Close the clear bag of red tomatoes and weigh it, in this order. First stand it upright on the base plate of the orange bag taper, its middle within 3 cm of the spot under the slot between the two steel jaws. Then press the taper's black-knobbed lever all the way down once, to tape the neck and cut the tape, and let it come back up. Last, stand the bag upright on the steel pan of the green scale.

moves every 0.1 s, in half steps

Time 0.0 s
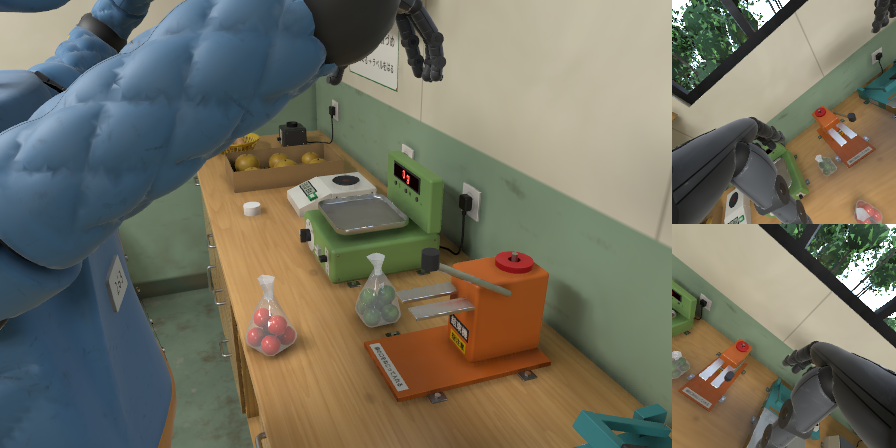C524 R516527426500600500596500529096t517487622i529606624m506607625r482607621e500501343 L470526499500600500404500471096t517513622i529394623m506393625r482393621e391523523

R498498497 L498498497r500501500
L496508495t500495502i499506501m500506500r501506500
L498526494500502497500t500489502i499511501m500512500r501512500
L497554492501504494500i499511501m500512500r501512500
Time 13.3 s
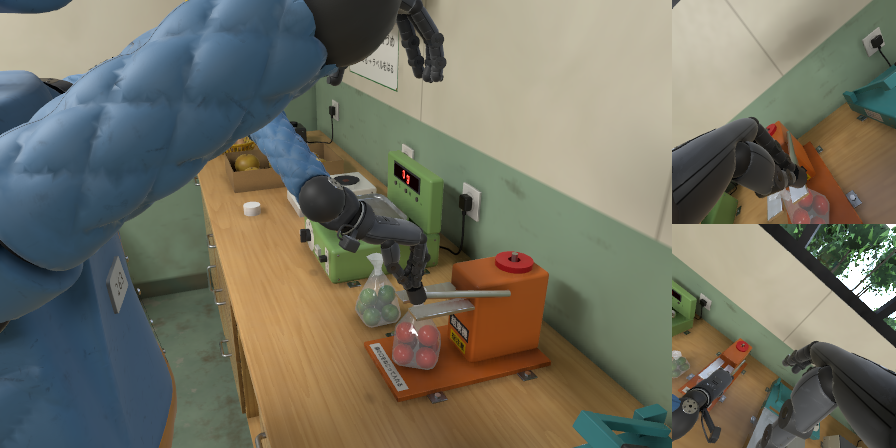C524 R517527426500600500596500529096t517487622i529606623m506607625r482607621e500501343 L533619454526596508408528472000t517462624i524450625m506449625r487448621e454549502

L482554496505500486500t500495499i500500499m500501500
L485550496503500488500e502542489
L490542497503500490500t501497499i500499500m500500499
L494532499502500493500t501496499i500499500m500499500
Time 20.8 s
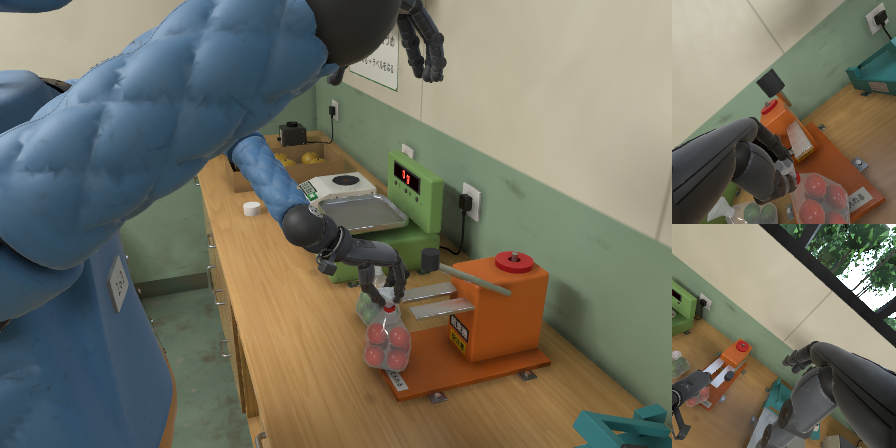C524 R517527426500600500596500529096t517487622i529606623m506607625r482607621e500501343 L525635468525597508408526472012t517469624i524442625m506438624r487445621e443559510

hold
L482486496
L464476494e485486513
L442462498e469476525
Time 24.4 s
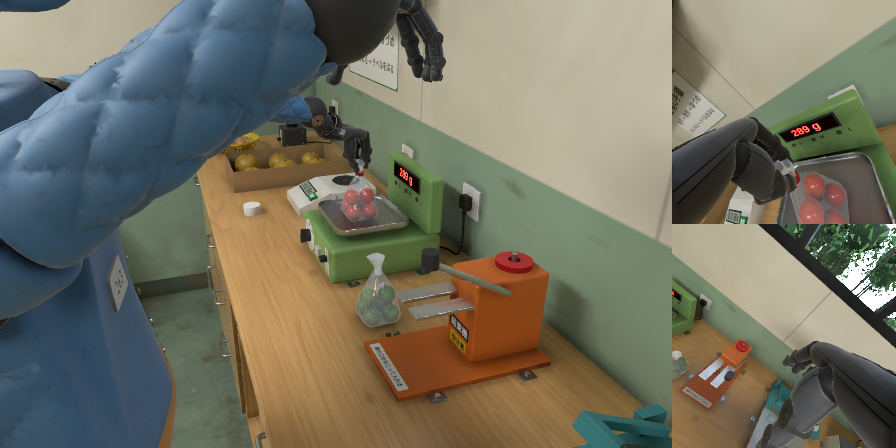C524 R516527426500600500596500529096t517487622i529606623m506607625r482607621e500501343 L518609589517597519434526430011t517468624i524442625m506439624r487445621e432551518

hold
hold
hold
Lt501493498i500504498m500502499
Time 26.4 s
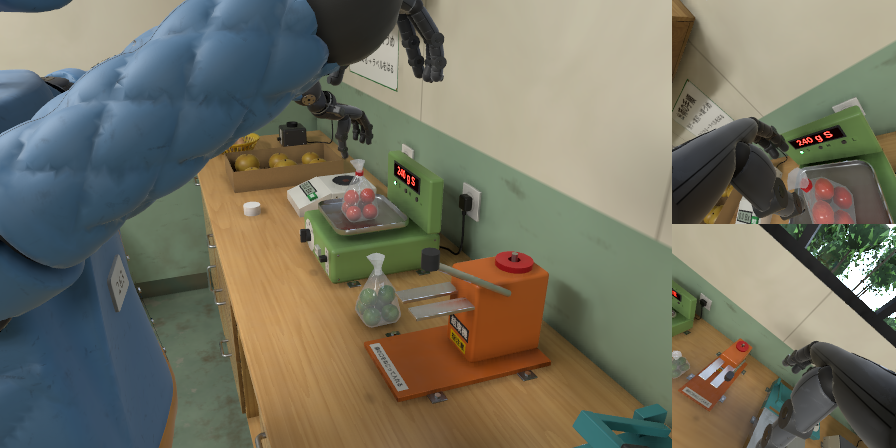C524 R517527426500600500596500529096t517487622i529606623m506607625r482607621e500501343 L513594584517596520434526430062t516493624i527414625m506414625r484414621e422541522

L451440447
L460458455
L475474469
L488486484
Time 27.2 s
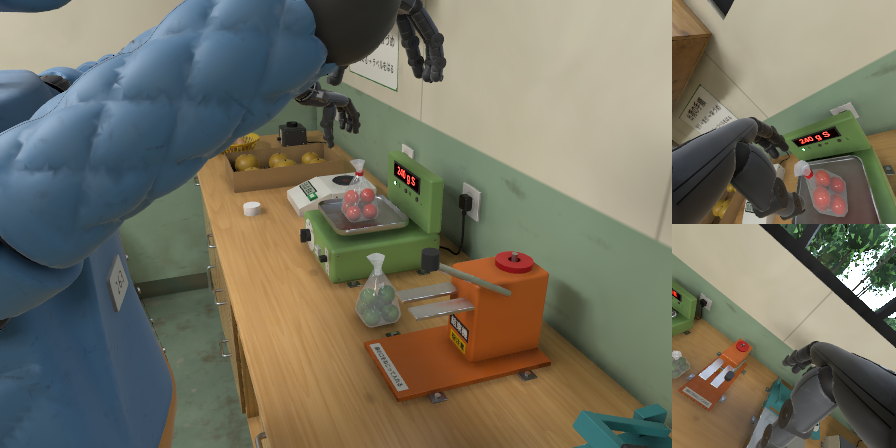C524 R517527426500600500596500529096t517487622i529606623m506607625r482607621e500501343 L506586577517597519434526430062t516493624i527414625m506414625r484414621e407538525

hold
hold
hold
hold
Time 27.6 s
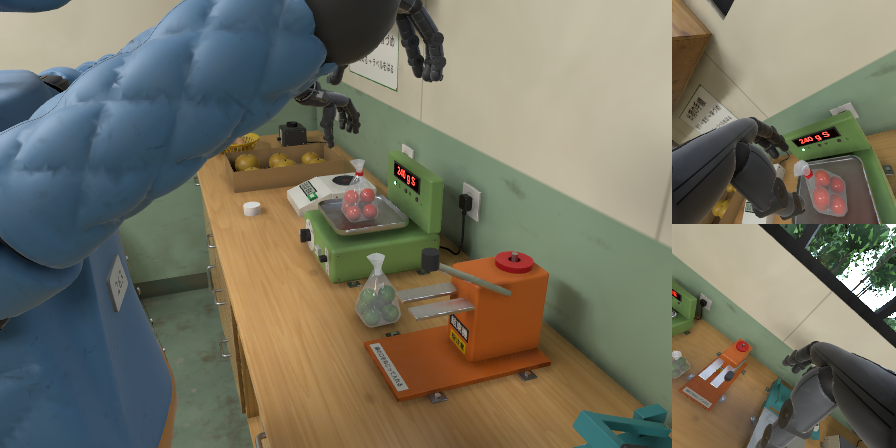C524 R517527426500600500596500529096t517487622i529606623m506607625r482607621e500501343 L506586576517597519434526430062t516493624i527414625m506414625r484414621e406538525

hold
L498496497
hold
hold
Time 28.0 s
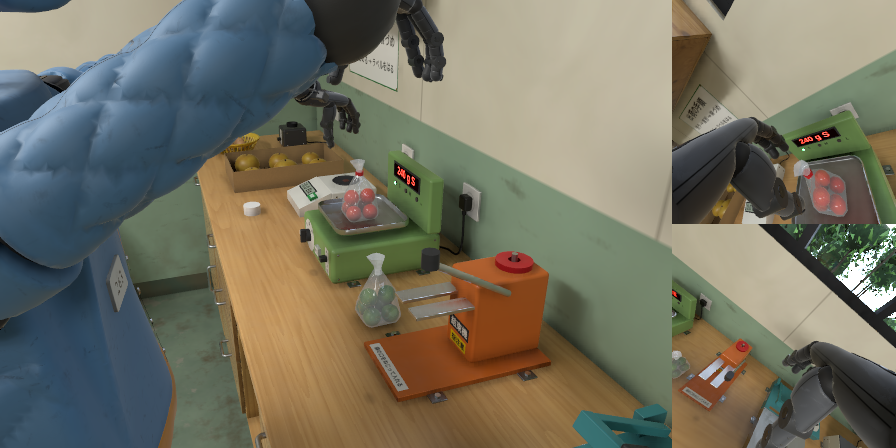C524 R517527426500600500596500529096t517487622i529606623m506607625r482607621e500501343 L506586576517597519434526430062t516493624i527414625m506414625r484414621e406538525

done
